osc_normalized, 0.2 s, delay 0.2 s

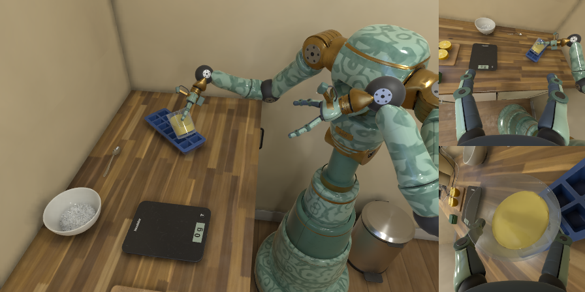R 379 -432 114, 74 22 -63, -27 -76 -59, 69, tips 0 -39 98, 0 41 97. L 339 5 363, 46 -71 -53, -78 -61 14, 83, tips 0 50 96, 0 -49 97. Camera 778 318 757, -44 -59 -68, -80 60 0

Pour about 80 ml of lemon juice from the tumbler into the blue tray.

[-0.001, -0.052, -0.022, 0.194, 0.003, -0.014, -0.29, 0.000, 0.000, 0.000, 0.000, 0.000, 0.000, 0.001, -0.002, 0.000, 0.000, 0.000, 0.000, -1.00, 0.000, 0.000, 0.000, 0.000, 0.000, 0.000]
